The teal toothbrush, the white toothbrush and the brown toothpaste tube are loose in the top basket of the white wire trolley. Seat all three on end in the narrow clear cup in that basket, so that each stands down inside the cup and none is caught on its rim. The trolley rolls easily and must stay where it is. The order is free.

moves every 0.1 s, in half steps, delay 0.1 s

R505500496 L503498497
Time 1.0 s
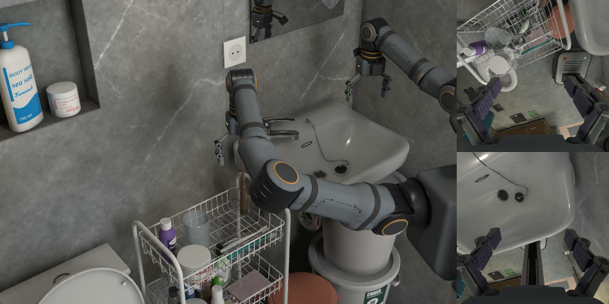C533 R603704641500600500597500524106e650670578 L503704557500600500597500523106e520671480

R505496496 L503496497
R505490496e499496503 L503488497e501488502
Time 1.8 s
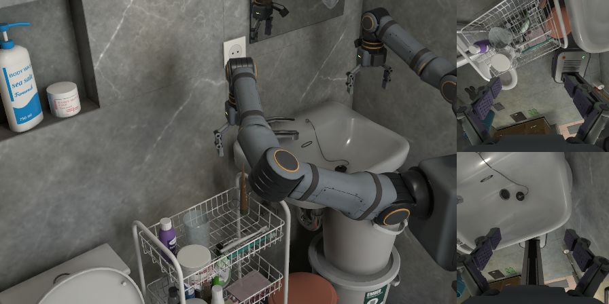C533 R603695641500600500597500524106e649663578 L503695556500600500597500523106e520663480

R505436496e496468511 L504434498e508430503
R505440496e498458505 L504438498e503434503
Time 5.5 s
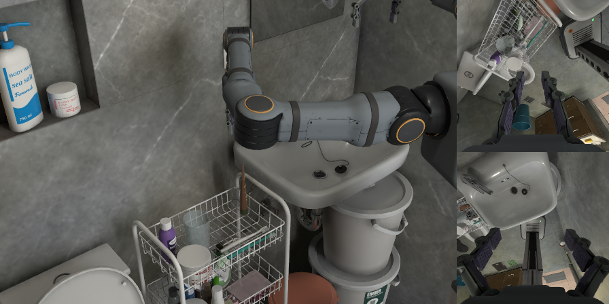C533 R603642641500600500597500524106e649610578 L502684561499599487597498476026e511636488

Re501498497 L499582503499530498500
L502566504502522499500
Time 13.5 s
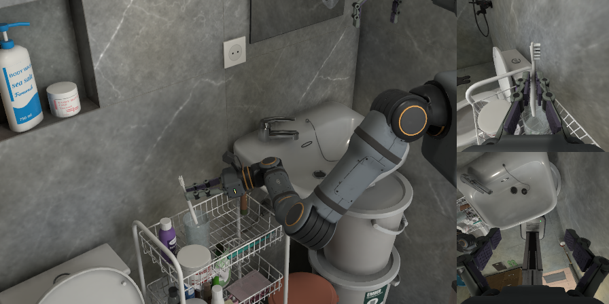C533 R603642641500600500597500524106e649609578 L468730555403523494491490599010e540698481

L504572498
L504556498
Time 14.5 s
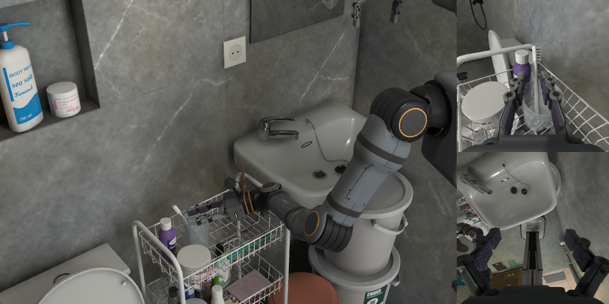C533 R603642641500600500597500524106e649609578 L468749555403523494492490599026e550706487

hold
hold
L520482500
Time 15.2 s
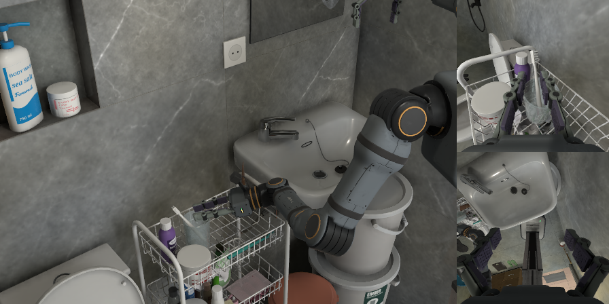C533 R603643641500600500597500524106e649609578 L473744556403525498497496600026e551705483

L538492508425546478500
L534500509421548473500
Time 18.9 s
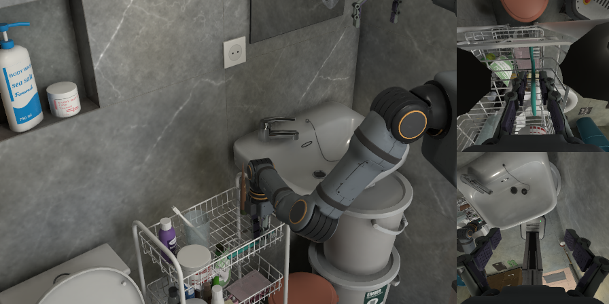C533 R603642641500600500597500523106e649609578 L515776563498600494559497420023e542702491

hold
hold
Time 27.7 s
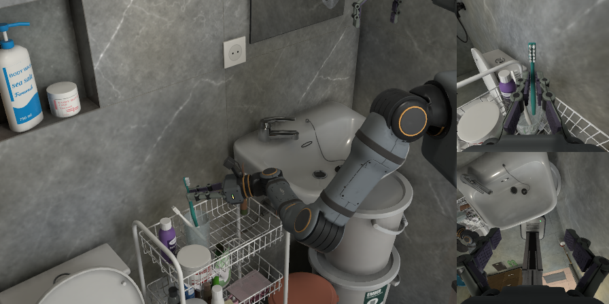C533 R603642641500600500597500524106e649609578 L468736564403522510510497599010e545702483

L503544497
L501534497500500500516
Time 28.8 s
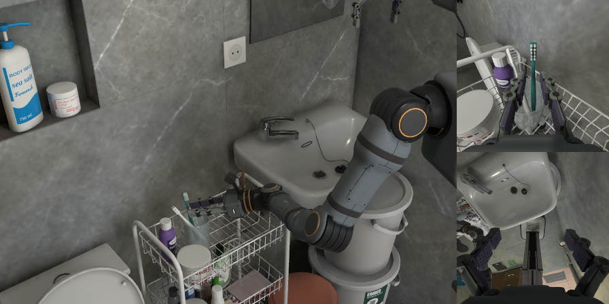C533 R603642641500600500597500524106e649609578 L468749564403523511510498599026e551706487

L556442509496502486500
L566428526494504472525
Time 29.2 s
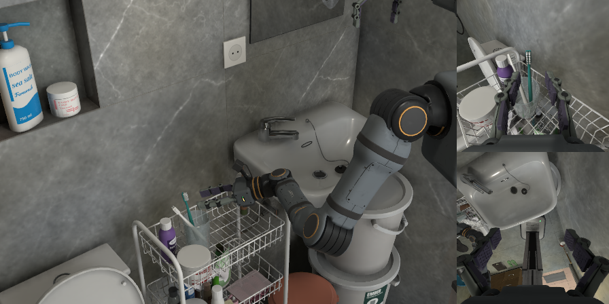C533 R603642641500600500597500524106e649609578 L477740566406532511512498599051e549704482

L576428576488508436500
L579434582487508434500
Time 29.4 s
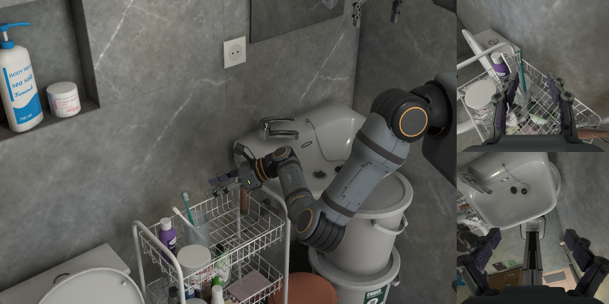C533 R603642641500600500597500523106e649609578 L482735570411544512513499599051e545702483

L582442584487506434500
L585450586487506434500
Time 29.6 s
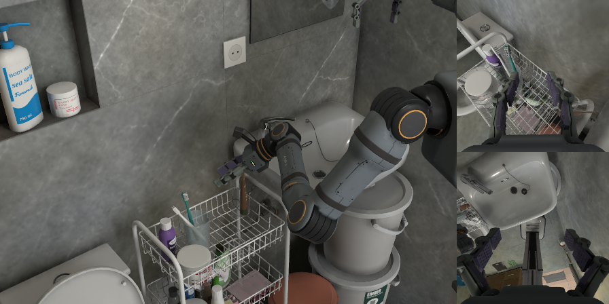C533 R603643641500600500597500524106e649609578 L488729577421561512515500599051e542701490

L589468586489504435500
L588484582491502439500
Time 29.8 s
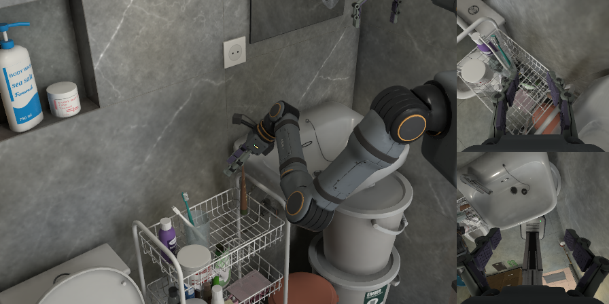C533 R603642641500600500597500524106e649609578 L497724586438578509517501599051e541702500

L571504565493500449500
L549516544496500460500
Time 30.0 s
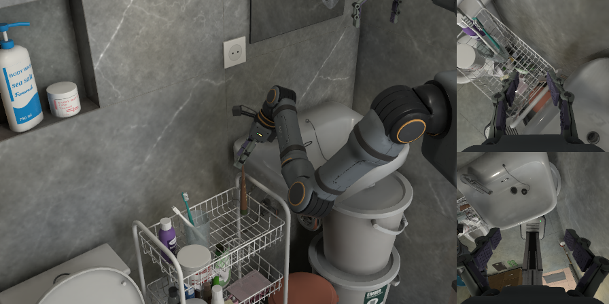C533 R603642641500600500597500524106e649609578 L504724594454588507517501598051e544702512

L525514522499498477500
hold
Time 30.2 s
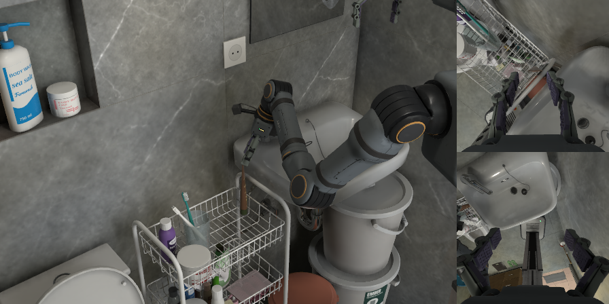C533 R603643642500600500597500523106e649609578 L508726597464593506517501599051e546701519

hold
L503498497
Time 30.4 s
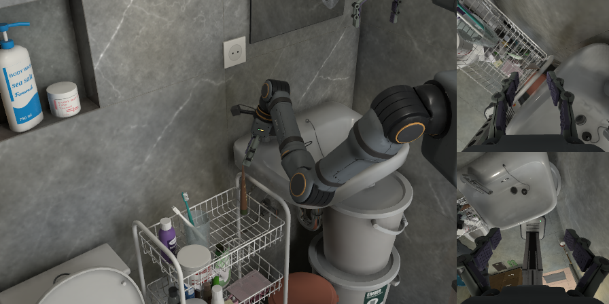C533 R603642642500600500597500523106e649609578 L508726598466594506517500599051e546701520

hold
hold
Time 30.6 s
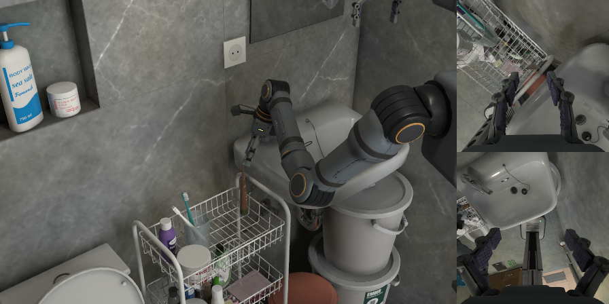C533 R603642641500600500597500524106e649609578 L508726598466594506516500599051e546701520

hold
L497514499
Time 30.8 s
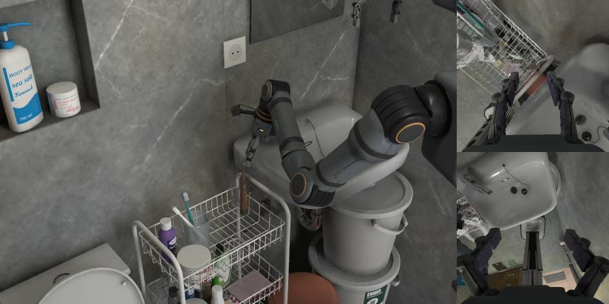C533 R603642641500600500597500524106e649609578 L508726598466594506516500599051e546701520

L491530499
L486548502
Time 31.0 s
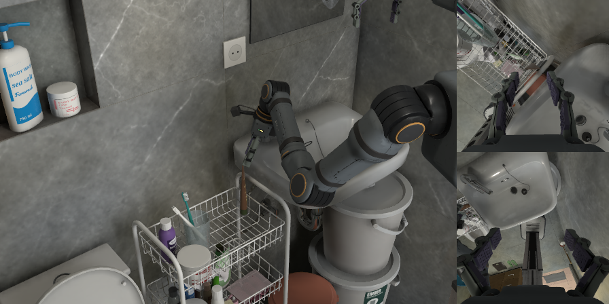C533 R603642641500600500597500523106e649609578 L508727598466594506516500599051e546701520

L484554503
L486552502
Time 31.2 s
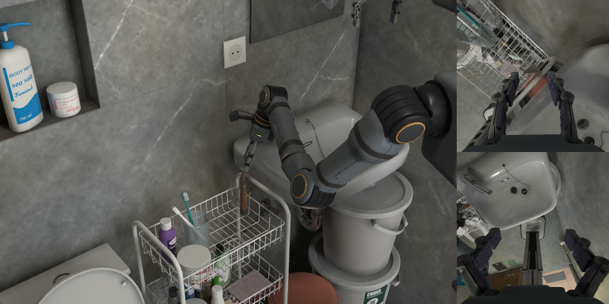C533 R603642641500600500597500523106e649609578 L507731598466594506516500599051e546701520

L487542501
L494526501
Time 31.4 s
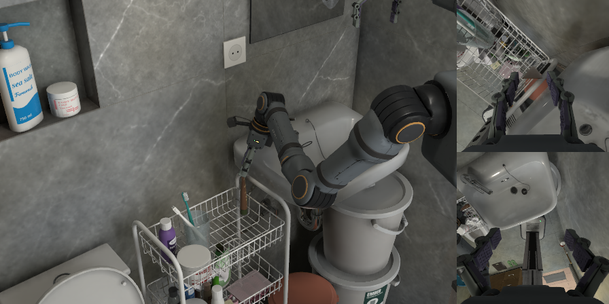C533 R603642641500600500597500524106e649609578 L505737599466594505516500599051e547702519

hold
hold
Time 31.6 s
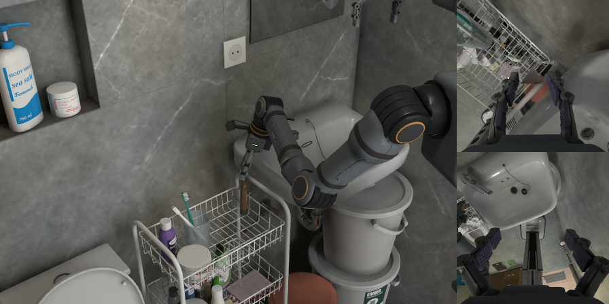C533 R603642641500600500597500524106e649609578 L504739599466594506516500599051e547702519

L503496497500500500474
hold
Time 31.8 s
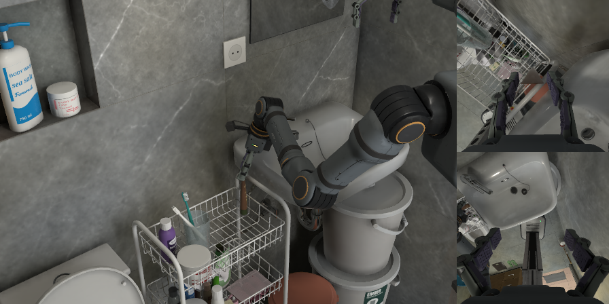C533 R603642641500600500597500524106e649609578 L504739599466594506516500599051e547702519

hold
hold
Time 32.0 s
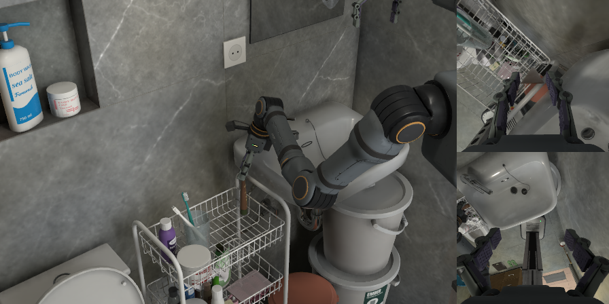C533 R603642641500600500597500524106e649609578 L504739599467594506516500599043e547702519

L502498499
hold
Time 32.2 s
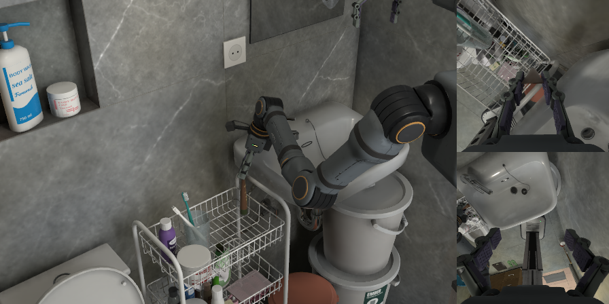C533 R603642641500600500597500524106e649609578 L504739599467594506516500599030e547702519

hold
hold
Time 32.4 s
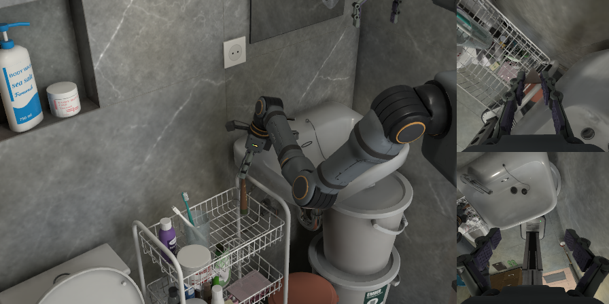C533 R603642641500600500597500523106e649609578 L504739599467594506516500599027e547702519

L498476494500498500500
L492450491500496500500
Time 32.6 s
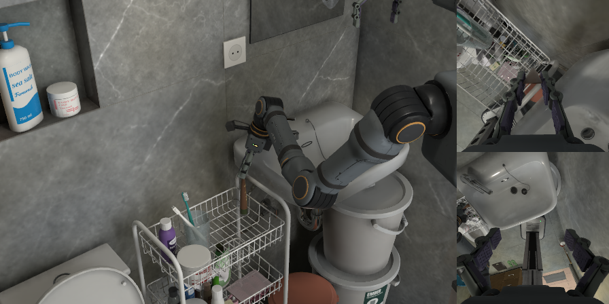C533 R603642641500600500597500523106e649609578 L504739599467594505516500599027e547702519

L473420477501490502500
L458404464501484502500
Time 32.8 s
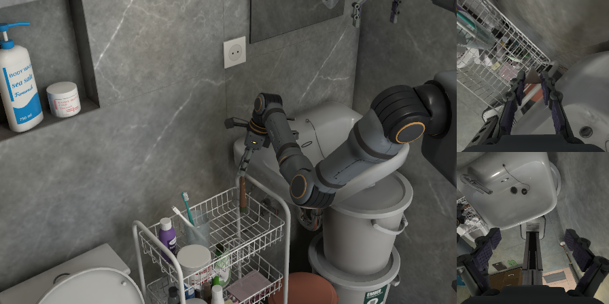C533 R603643642500600500597500524106e649609578 L503735598467594505515500599027e546701519

L440402445501476502500
L430408432500468500500
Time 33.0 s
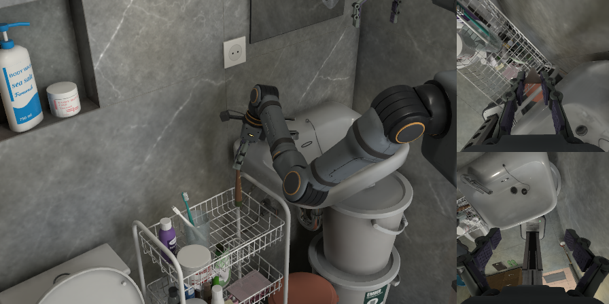C533 R603642642500600500597500524106e649609578 L499727595466594504510500600027e541698518

L424420419498460501500
L424430413498452501500
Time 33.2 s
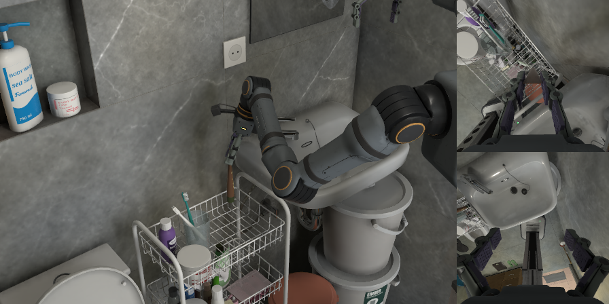C533 R603642641500600500597500523106e649609578 L493719589466594500500500600027e534693515

L425440406499444503500
L428450398501436502500
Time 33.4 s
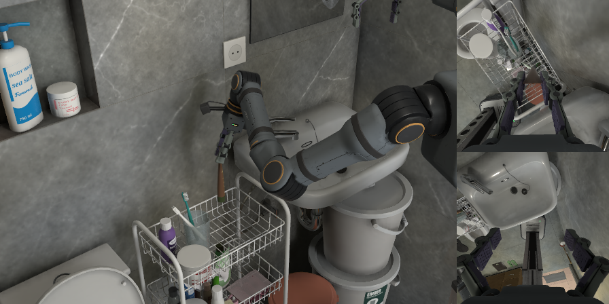C533 R603642641500600500597500524106e649609578 L486714582466594495486500599027e528687511

L436462392500428500500
L445472393500424500500
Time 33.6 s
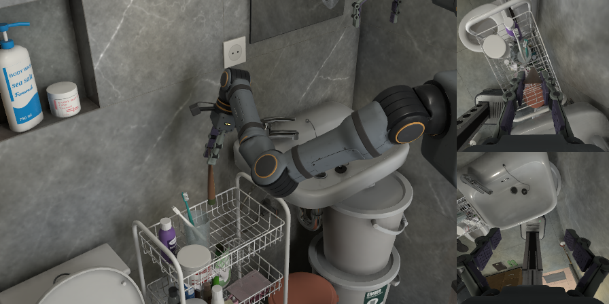C533 R603642641500600500597500524106e649609578 L481711576467594490472500596027e522681506

L463492409500432500500
L478506433500446500500
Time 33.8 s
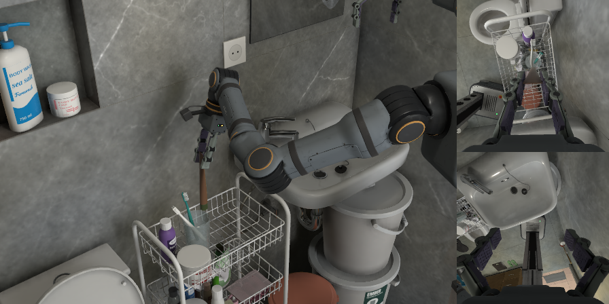C533 R603642641500600500597500524106e649609578 L476708566470594484451500587027e518673500

L492510462500468500500
hold
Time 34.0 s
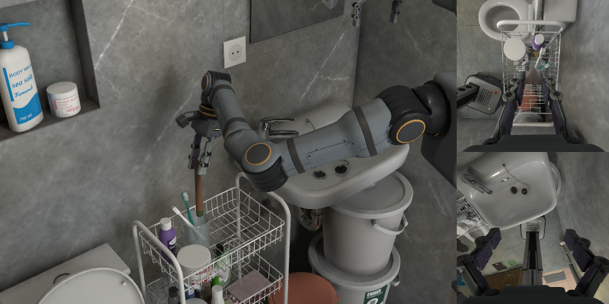C533 R603642641500600500597500524106e649609578 L473709560474594479436500577027e516669496

hold
L505496496
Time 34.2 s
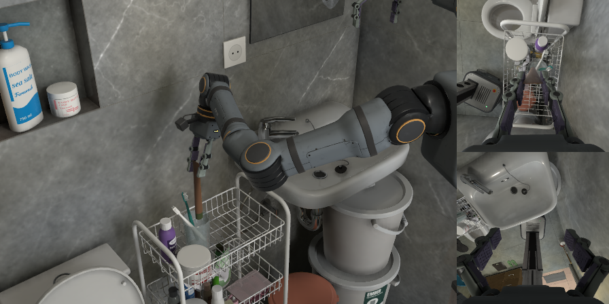C533 R603642641500600500597500524106e649609578 L472710558476594477431500573027e515668496

hold
hold
hold
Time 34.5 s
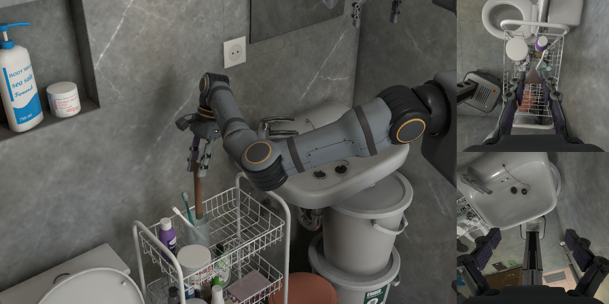C533 R603642642500600500597500523106e649609578 L472710558475594477431500573027e515668496

hold
L505498496
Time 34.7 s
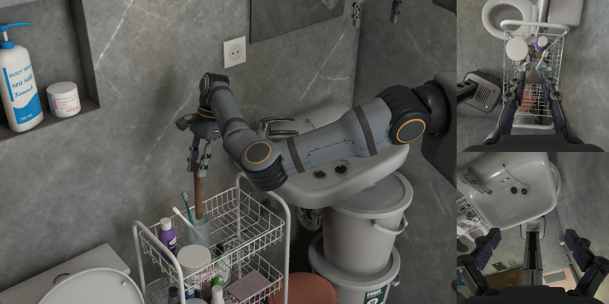C533 R603642641500600500597500524106e649609578 L472710558475594477431500573027e515668496

hold
hold
L504496494
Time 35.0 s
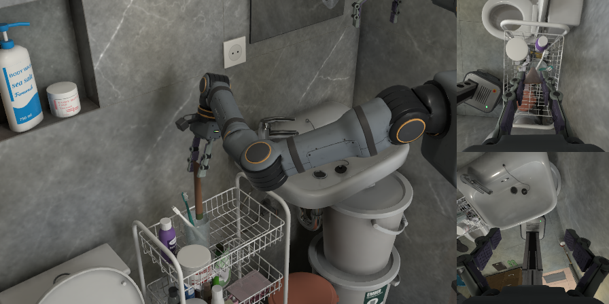C533 R603642641500600500597500524106e649609578 L472710558475594477432500573027e515668495

hold
hold
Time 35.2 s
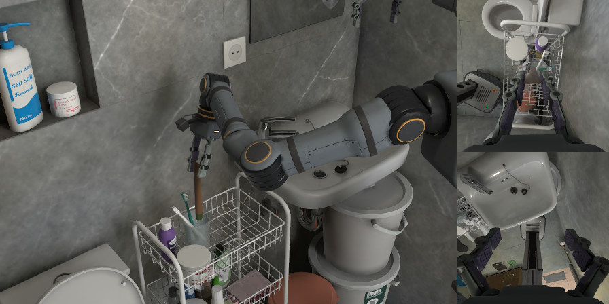C533 R603642641500600500597500524106e649609578 L473710558475594477432500573027e515667495

hold
L503516497
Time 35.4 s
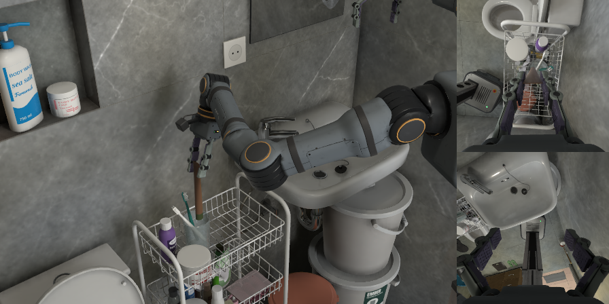C533 R603642641500600500597500524106e649609578 L473710558475594477432500573027e515667495

L503538497
L505566496500498500500
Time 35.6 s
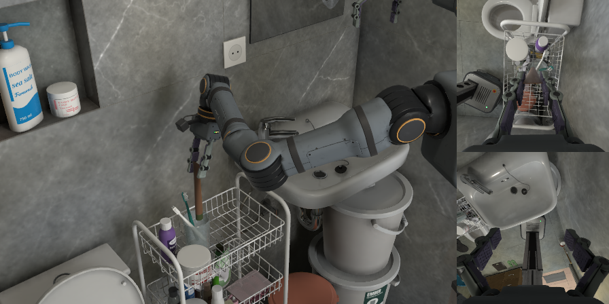C533 R603642641500600500597500524106e649609578 L472711558475594477432500573027e515667495

L503582497
L505588496
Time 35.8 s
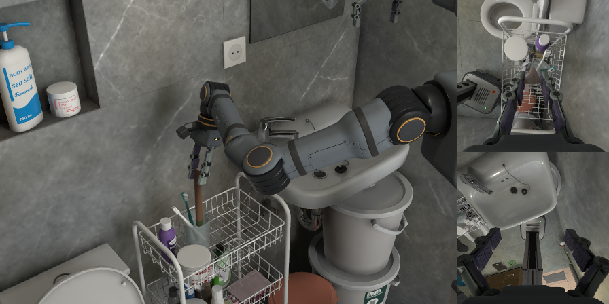C533 R603642641500600500597500523106e649609578 L472717558476594477431500572027e516670495

L503586497
L504570498
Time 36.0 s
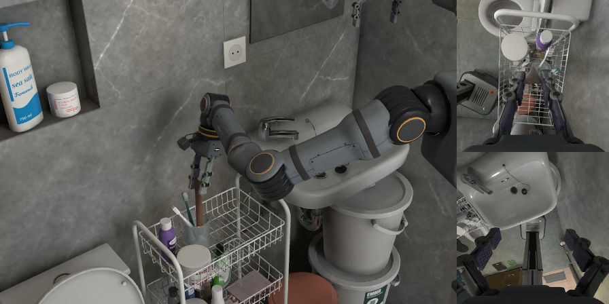C533 R603642641500600500597500523106e649609578 L472726558476594476431500572027e518675496

L504554498
L504540498
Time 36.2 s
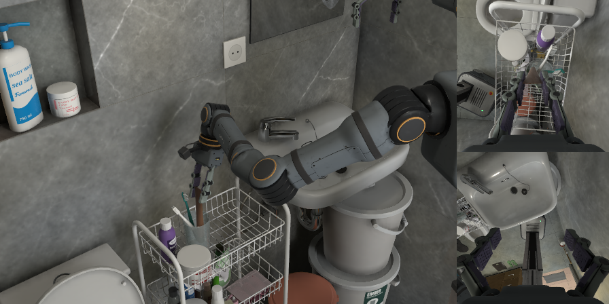C533 R603642641500600500597500524106e649609578 L472732558476594476431500572027e521679497

L506532498500500500515
L503520497
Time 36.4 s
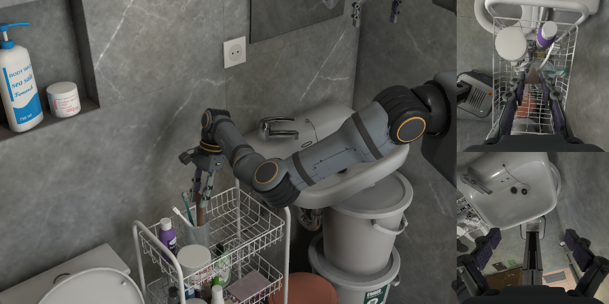C533 R603642641500600500597500524106e649609578 L472735558476594476431500572027e522681497

hold
hold
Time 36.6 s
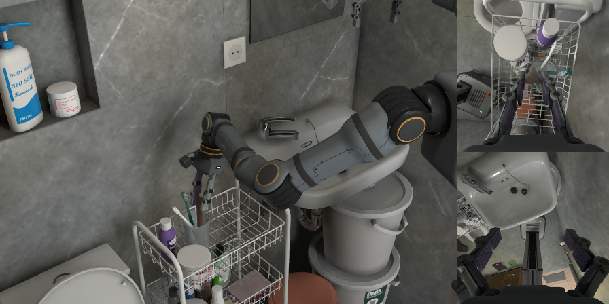C533 R603642641500600500597500523106e649609578 L473738558476594476431501572030e523682498

hold
hold
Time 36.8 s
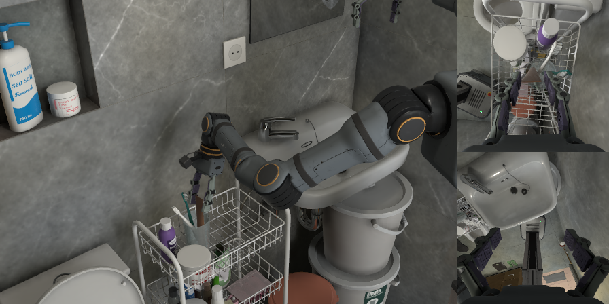C533 R603642641500600500597500523106e649609578 L473738558476594476431501572042e523683498

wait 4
L502496499
hold
hold
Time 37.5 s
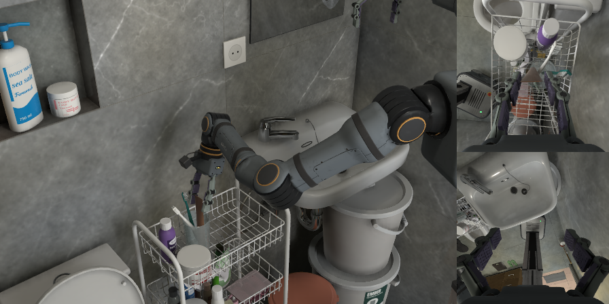C533 R603642641500600500597500524106e649609578 L472738558476594476431500572042e523682498

hold
L504474498
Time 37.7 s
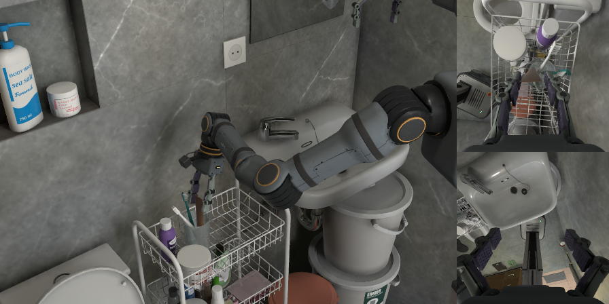C533 R603642641500600500597500524106e649609578 L472738558476594476431500572042e523683498

L504450498
L507416501
